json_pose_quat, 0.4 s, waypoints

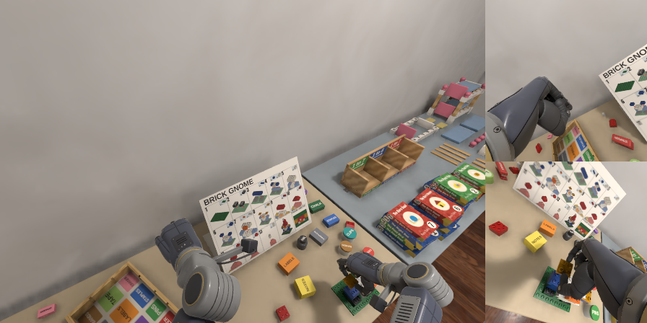R 366 -380 120, 0 0 -100, 94 35 0, 16, tips 16 25 107, 18 67 108, 6 45 62, -10 43 56, -22 42 51. L 440 80 334, 39 19 -90, -81 -39 -43, 0, tips 21 -44 81, 18 -47 124, 6 -44 75, -10 -40 66, -23 -38 60. Base. Camera 116 -14 852, 75 -12 -65, -15 -99 0
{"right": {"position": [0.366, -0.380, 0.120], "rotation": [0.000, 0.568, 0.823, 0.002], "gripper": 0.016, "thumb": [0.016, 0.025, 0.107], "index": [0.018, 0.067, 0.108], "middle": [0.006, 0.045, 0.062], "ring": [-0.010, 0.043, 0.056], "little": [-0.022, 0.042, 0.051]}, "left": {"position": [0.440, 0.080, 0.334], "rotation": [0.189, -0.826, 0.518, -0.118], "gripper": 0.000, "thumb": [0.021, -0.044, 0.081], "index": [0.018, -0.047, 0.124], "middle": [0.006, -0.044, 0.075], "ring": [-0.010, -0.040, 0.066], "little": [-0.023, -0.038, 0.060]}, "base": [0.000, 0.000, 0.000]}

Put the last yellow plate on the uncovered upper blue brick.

{"right": {"position": [0.358, -0.397, 0.110], "rotation": [0.001, 0.566, 0.824, -0.001], "gripper": 0.001, "thumb": [0.016, 0.034, 0.103], "index": [0.019, 0.057, 0.103], "ring": [-0.011, 0.042, 0.056], "little": [-0.021, 0.042, 0.051]}, "left": {"thumb": [0.021, -0.045, 0.081], "index": [0.017, -0.048, 0.125], "middle": [0.006, -0.043, 0.075], "ring": [-0.010, -0.041, 0.067], "little": [-0.022, -0.038, 0.061]}}
